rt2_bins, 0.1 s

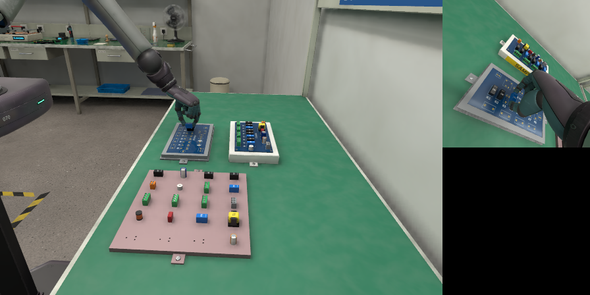R 488 341 48, 0 -1 -100, 100 -2 0, 9, tips 15 30 124, 15 65 125, 6 45 63, -10 42 56, -22 42 51. Base. Camera 646 -589 422, -4 89 -45, 100 6 2

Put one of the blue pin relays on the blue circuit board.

0 128 128 126 128 128 128 255 128 128 128 128 128 128 128 128 128 128 128 128 128 128 128 128 128 128
